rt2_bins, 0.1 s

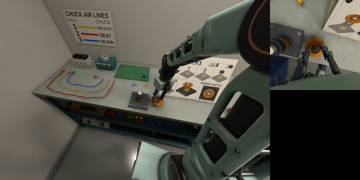R 387 134 57, 0 0 -100, 63 -78 0, 47. Base. Camera -7 161 567, 61 22 -76, 34 -94 0

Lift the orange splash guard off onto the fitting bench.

0 128 128 122 128 128 128 196 128 128 128
